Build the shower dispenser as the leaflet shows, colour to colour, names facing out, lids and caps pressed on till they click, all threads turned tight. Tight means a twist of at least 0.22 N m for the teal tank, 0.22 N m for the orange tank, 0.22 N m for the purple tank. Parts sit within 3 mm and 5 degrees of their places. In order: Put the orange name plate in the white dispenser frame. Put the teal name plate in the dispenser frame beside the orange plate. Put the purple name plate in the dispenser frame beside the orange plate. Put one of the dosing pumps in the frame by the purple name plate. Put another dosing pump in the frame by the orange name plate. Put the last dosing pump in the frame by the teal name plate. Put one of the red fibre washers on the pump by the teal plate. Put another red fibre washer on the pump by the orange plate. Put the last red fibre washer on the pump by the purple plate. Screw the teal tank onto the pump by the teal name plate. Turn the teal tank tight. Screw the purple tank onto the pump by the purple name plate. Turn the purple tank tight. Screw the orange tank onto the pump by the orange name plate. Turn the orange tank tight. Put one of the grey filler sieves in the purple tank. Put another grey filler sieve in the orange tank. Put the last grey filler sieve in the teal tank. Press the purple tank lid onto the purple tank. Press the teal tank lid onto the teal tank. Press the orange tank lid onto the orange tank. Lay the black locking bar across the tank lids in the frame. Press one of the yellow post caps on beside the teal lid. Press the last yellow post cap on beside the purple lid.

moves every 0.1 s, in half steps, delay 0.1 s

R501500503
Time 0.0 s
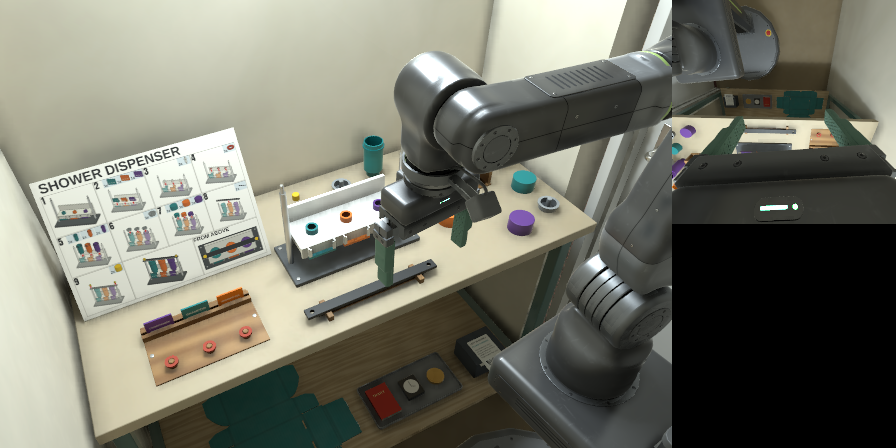C542 R526629374500600500416500445110e616559393

B504503500
B515510500
B527518500
B532522500
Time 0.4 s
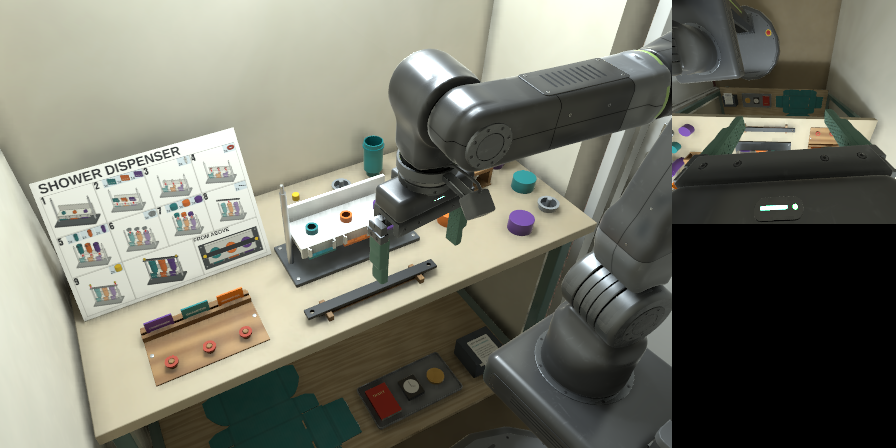C542 R523628376500600500416500445110e613559394

B528520500
B517512500
R508496496
hold
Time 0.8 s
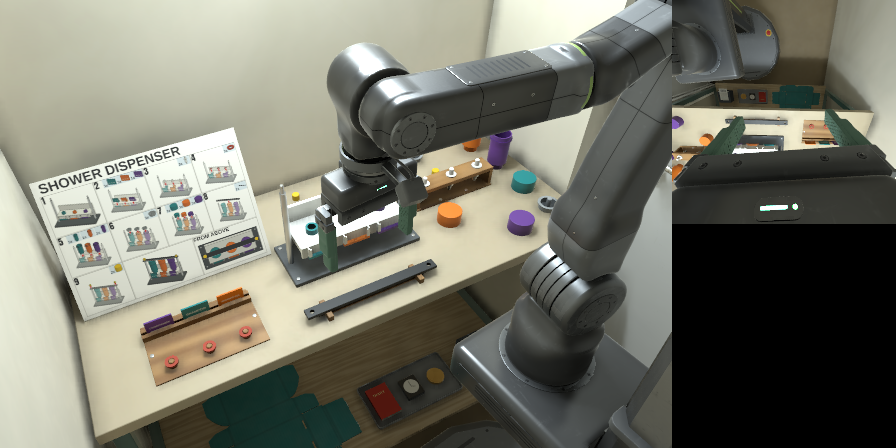C542 R509629381501600500416501445110e600559400

hold
hold
hold
hold
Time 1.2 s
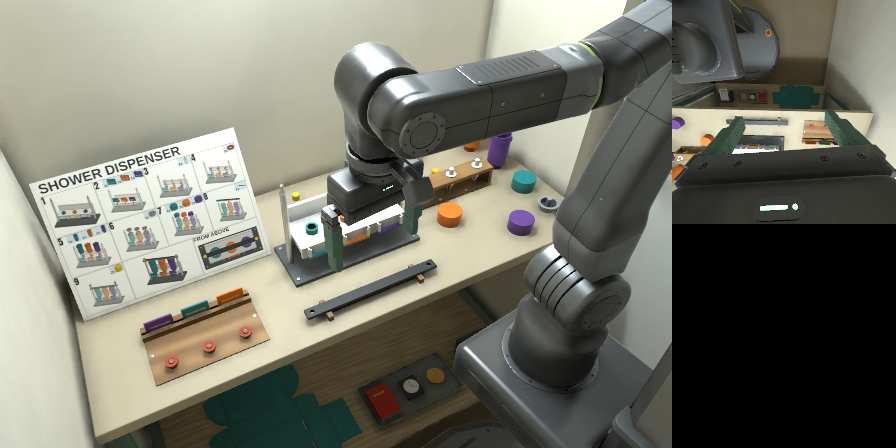C542 R511628380500600500416500445110e600559399

hold
R490512511500492500460
R473528524500484500460
R453550539500474500460
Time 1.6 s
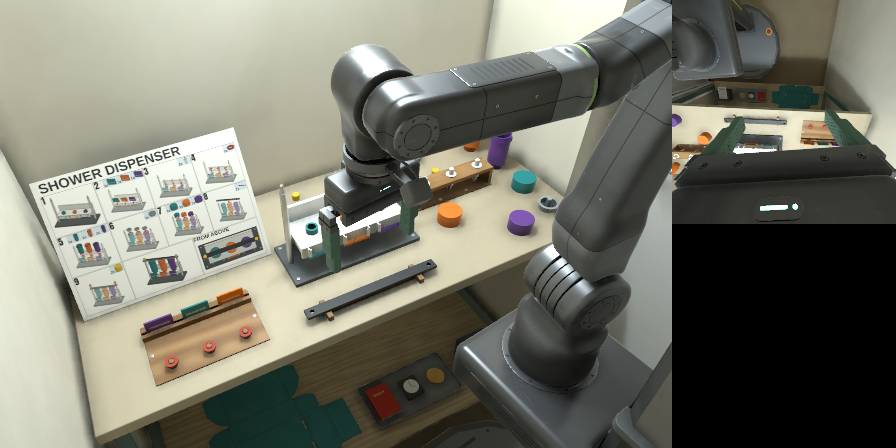C542 R509630382500600500419500442110e600559399

R438564551500464500460
R431572559500460500460
R430574561500458500460
R431574559501458503500
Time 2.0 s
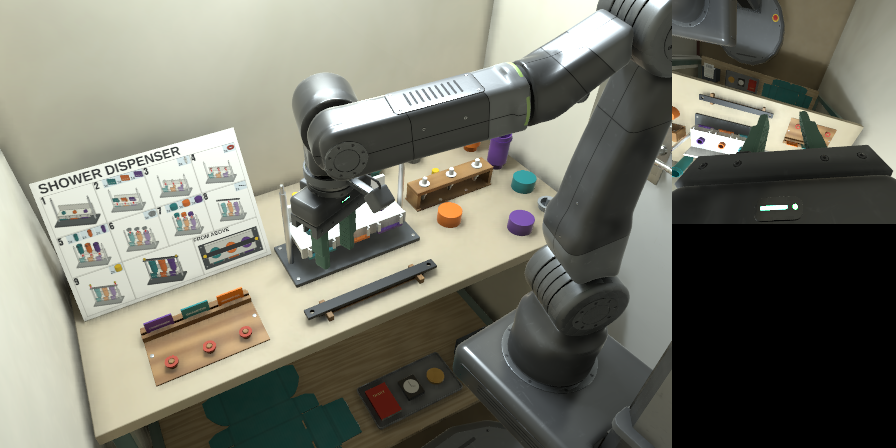C542 R494646394501600500440500420021e581559394

R431572559501458503500
R431572559502458501500
R429574560500458500500
R430574561499458502500
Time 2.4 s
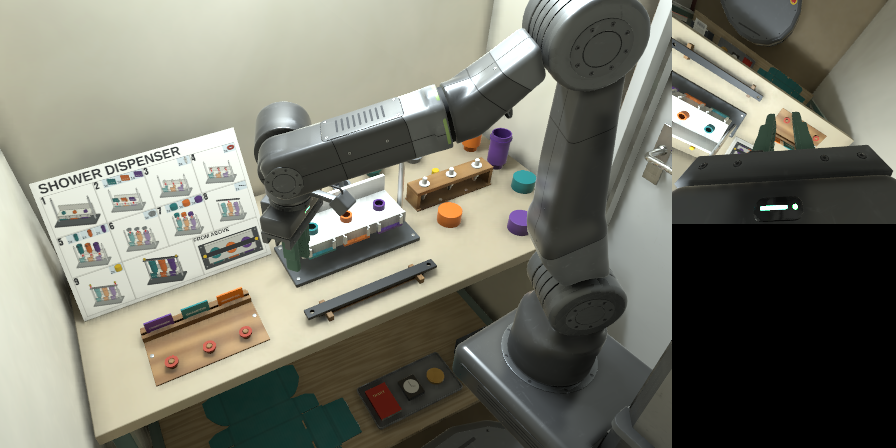C542 R478662407501600500467500405022e560563394

R431572559501458503500
R431572559501458503500
R431572559501458503500
R431572559499458502500
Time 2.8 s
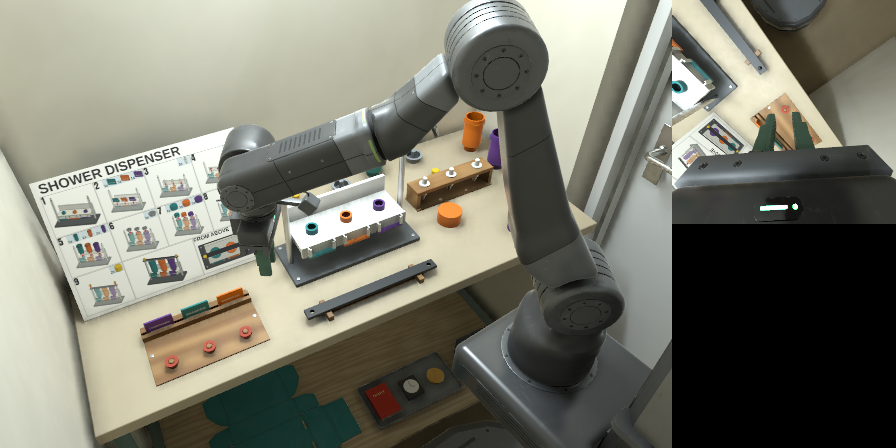C542 R463678419500600500498500400022e540572399

R432572557500458500500
R432572557502458501500
R434570556501460503500
R443568548501466503500
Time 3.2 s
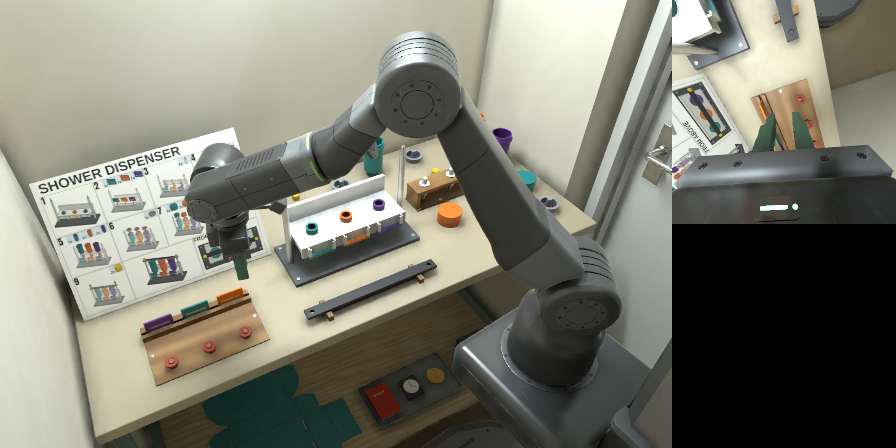C542 R450692430501600500526499403022e525581404

R453564539501472503500
R468560525499480502500
R481554517499488502500
R491540507501494503500
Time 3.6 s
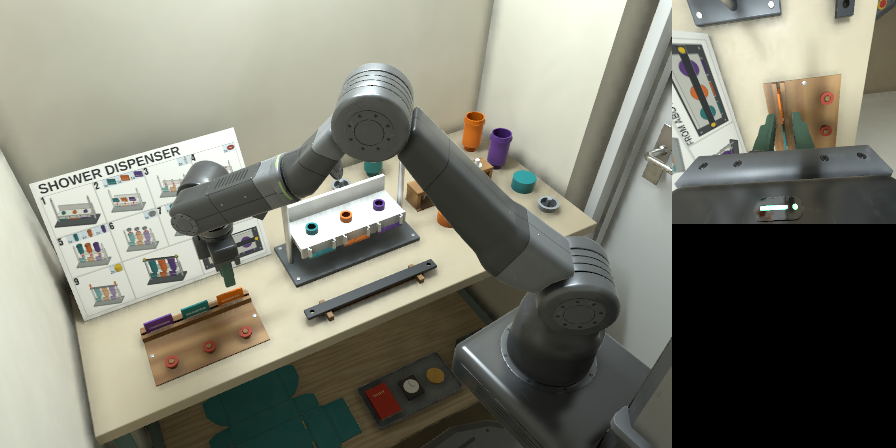C542 R440708438500600499544499410022e511596410

R499524502
R503510499
R503502499500500500500
hold
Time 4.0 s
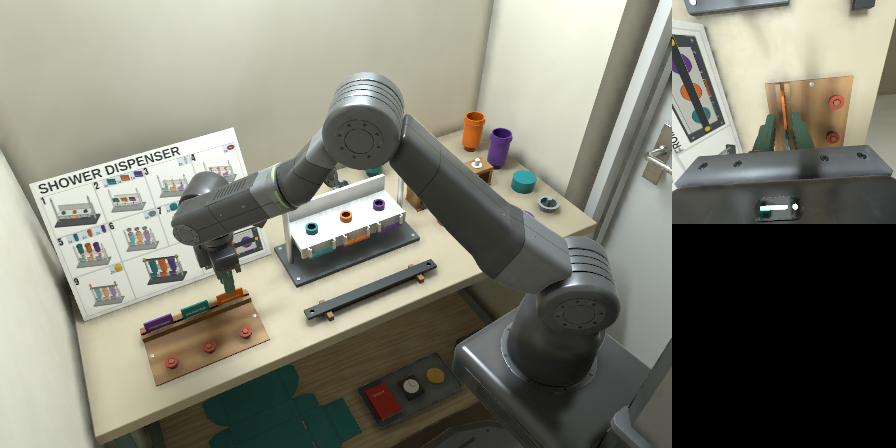C542 R440711438500600500545500410022e509598410

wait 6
R504496499
hold
R504496499
hold
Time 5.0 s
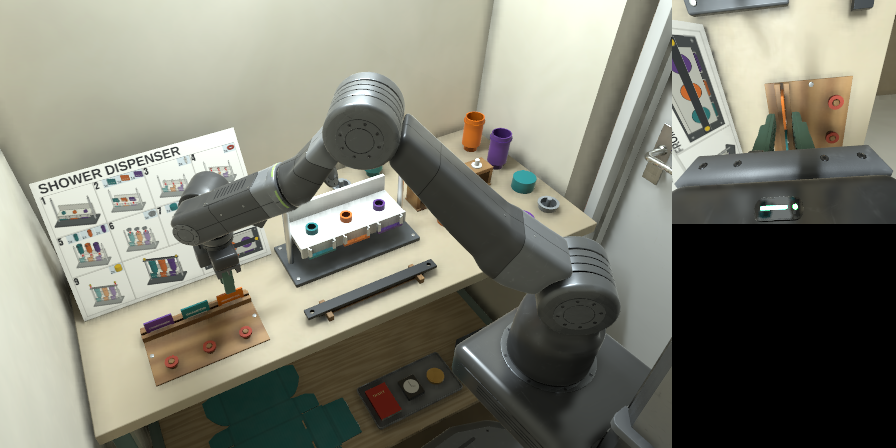C542 R440711438500600500545500411022e509598410

hold
R502516501
R500534500
R500536500
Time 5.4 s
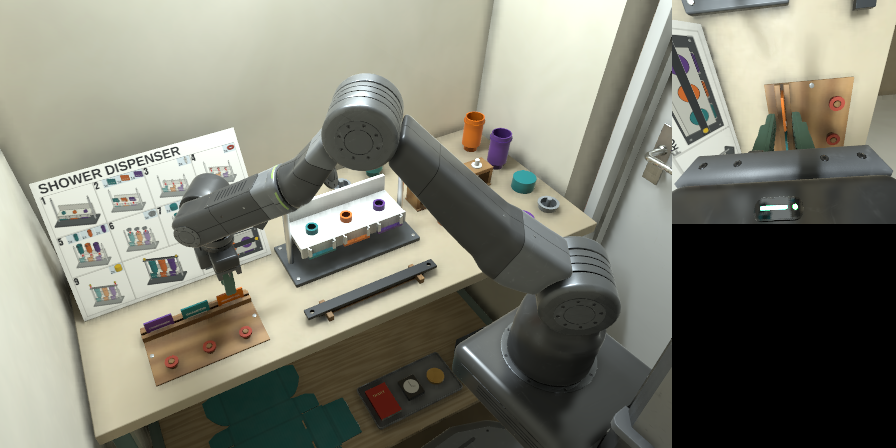C542 R440714438500600500545500411022e509598410

R503526499
R504512499
hold
hold
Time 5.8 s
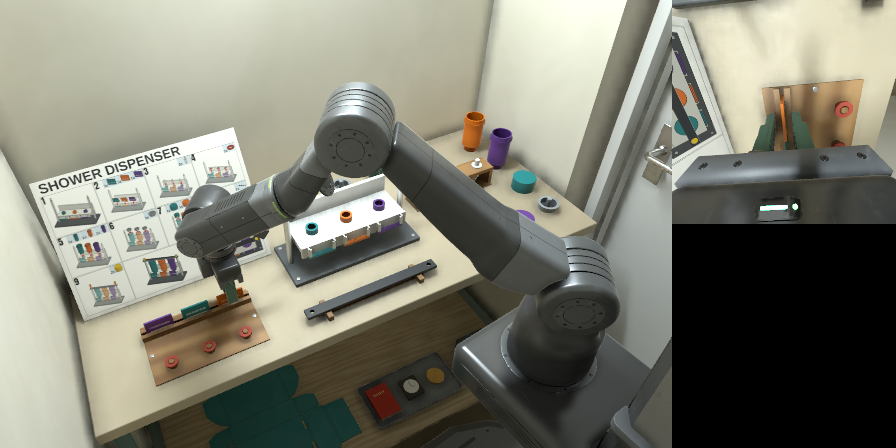C542 R440719438500600500545500411022e506601411

R503498499500500500478
hold
hold
hold
R502498501
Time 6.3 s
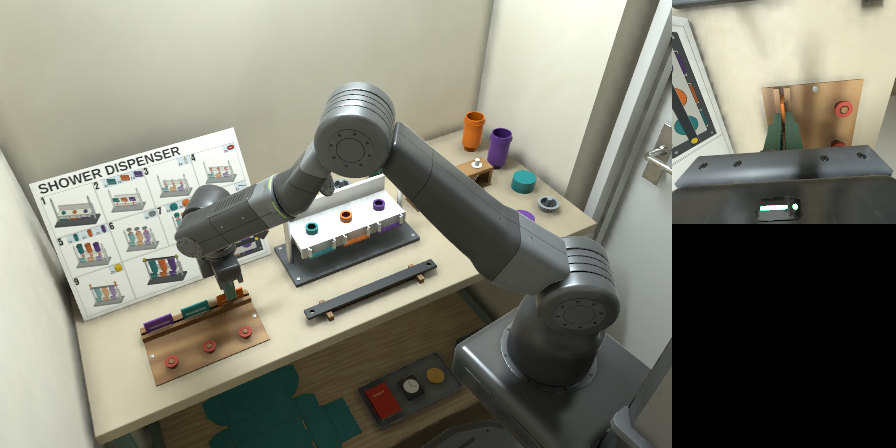C542 R440719438500600500545500411003e506601411

hold
hold
hold
R503480499
R503460499
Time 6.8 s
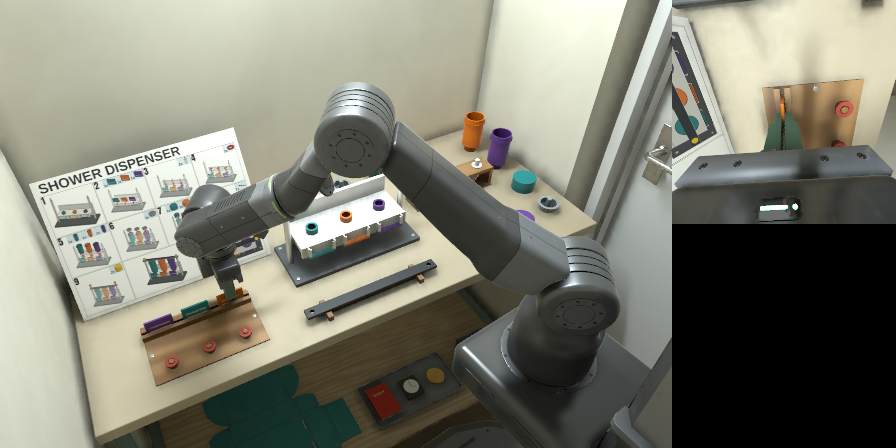C542 R440718438500600500545500411003e506601411

R509446499
R518446498
R537450498
R558456497
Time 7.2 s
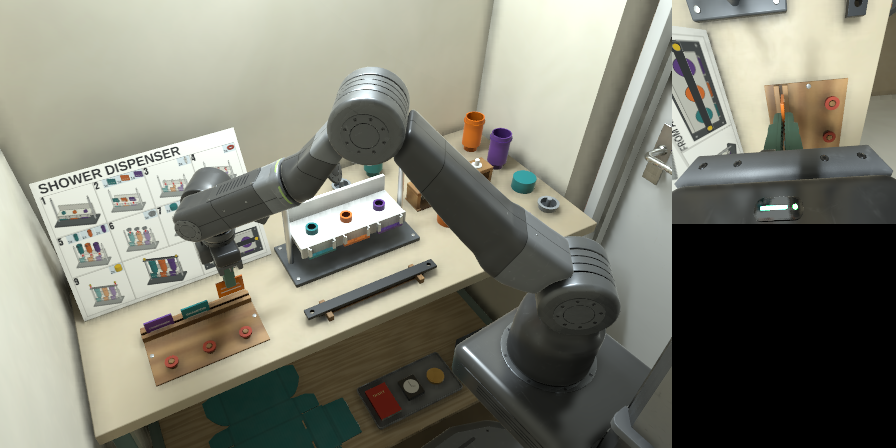C542 R443707438500600500545500411003e513593410

R581462498
R601468503
R610472513
R610474523
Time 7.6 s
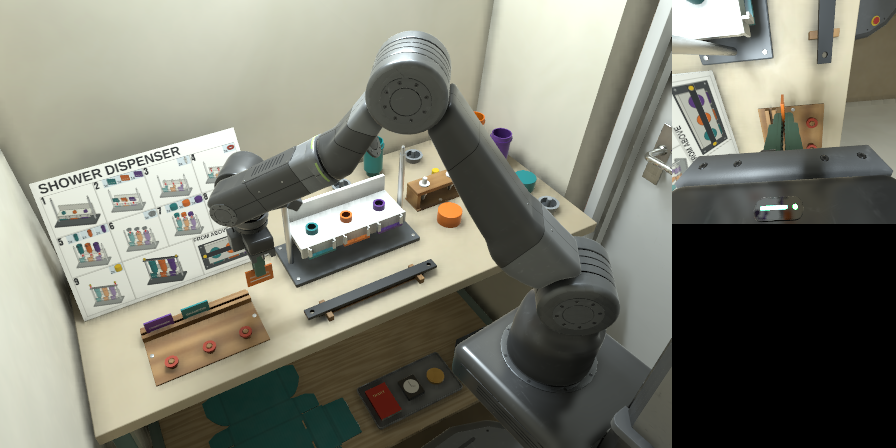C542 R460700439500600500545500411003e523584409

R607474535
R603472544
R597472555
R592474564
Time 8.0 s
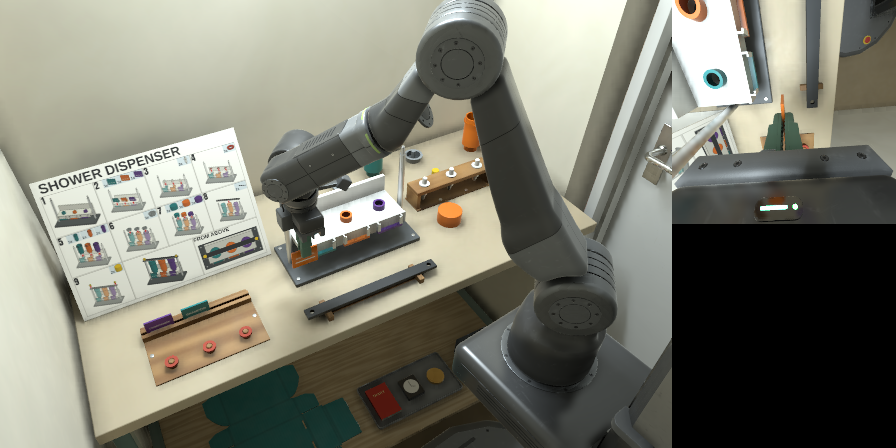C542 R485694448500600500545500411003e542572412

R585476574
R575478577
R560486571
R548496563
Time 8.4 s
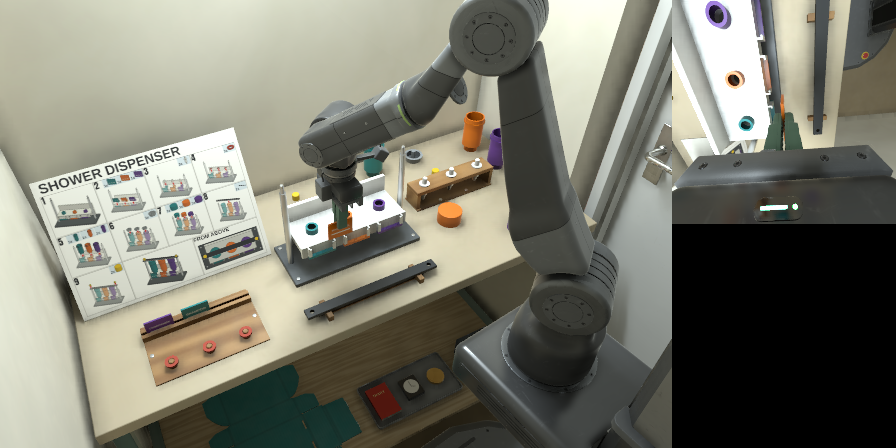C542 R501690464500600499545499410003e551569418

R534514550
R522526535
R511528518
R506520506
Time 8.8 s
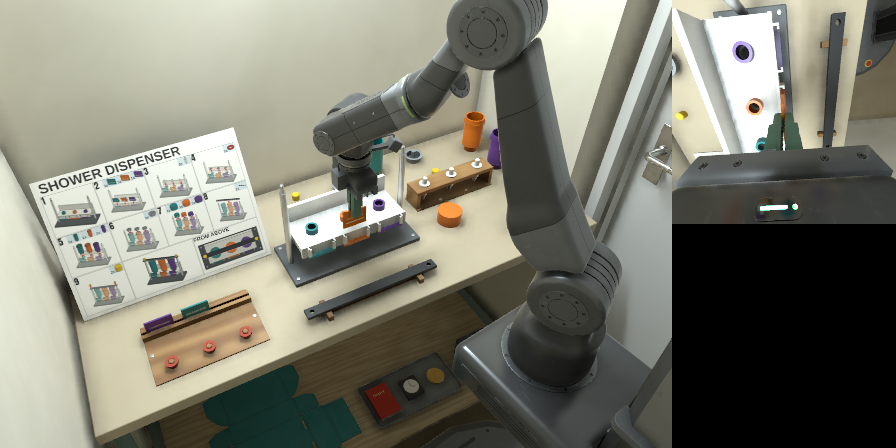C542 R506694472500600499545499411003e551570422

R503510499
hold
hold
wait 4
R503502499
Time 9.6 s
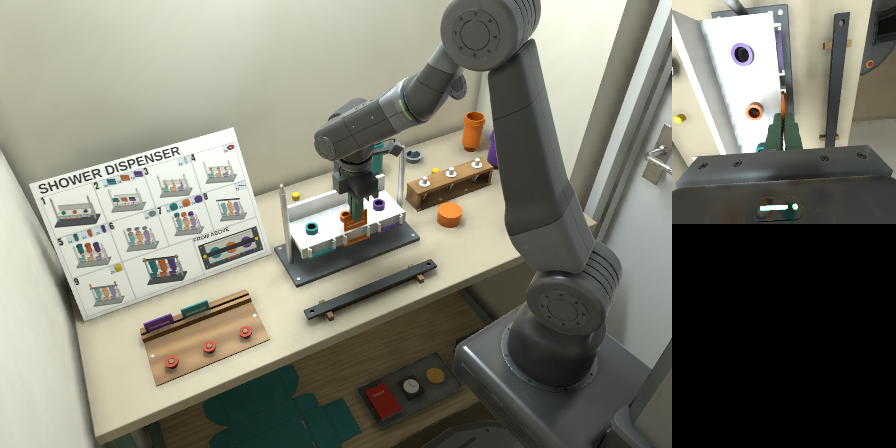C542 R506696472500600500545500411003e549571424

R503506499
R503510499
R503510499
R503508499
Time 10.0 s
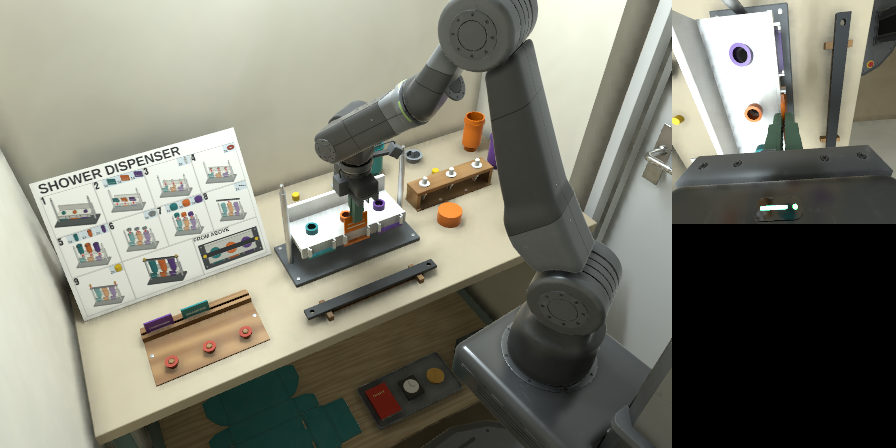C542 R507698472500600500545500411003e548572425

R502504501
R501502503
R501504503
R502506501
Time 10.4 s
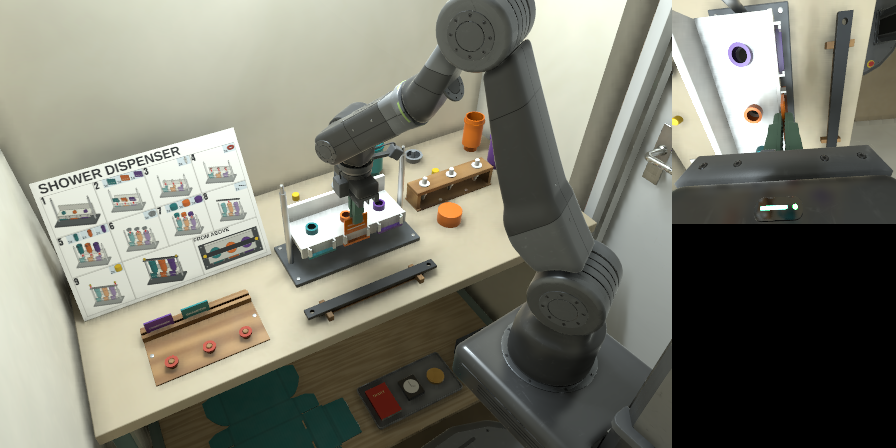C542 R506698472500600499545499411003e548572425

R502508501
R502498501
hold
hold
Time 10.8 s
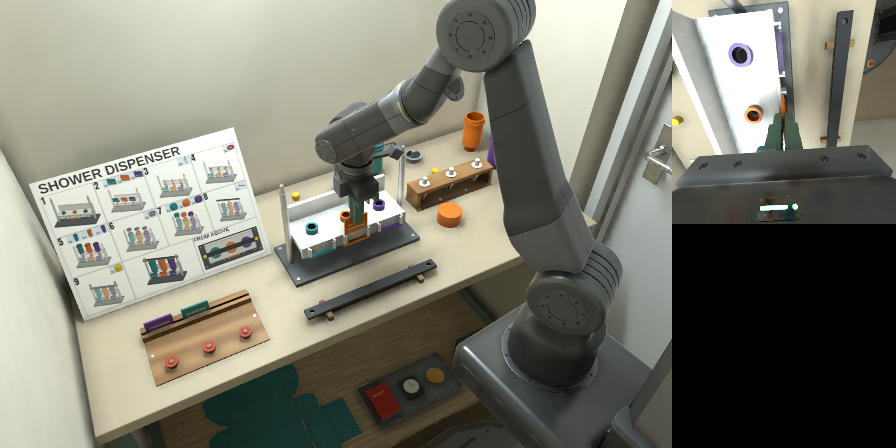C542 R507698473500600499545499410003e548572425

R501500498
hold
hold
R503500499
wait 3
R503498499
R503496497
R506496496
R506500496
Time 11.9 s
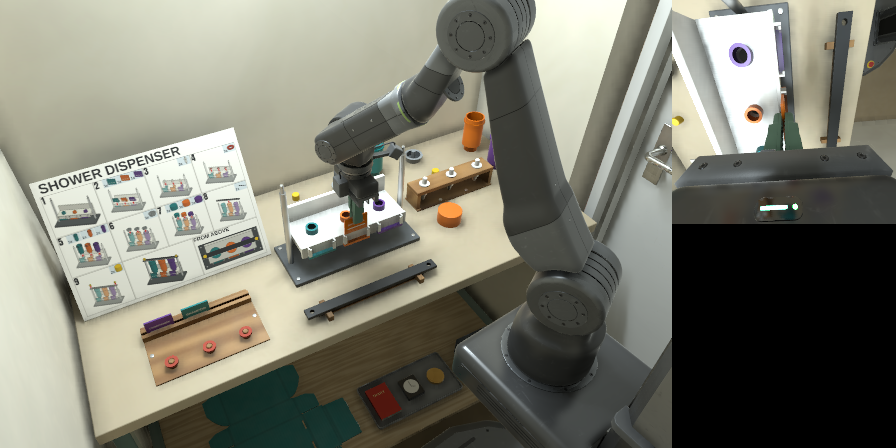C542 R507698472500600500545500411003e548572425

hold
R502502501
R501502503
R499502502
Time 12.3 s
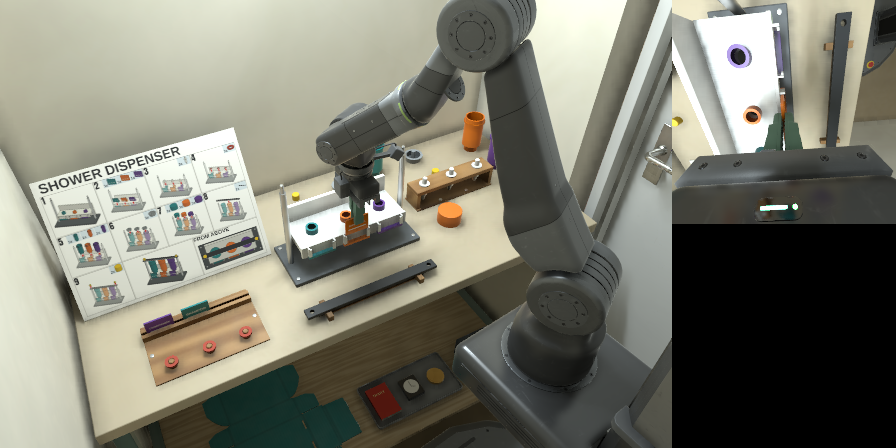C542 R507699472500600500545500411003e548572425

R500502500
R503504499
R503504499
R502506501
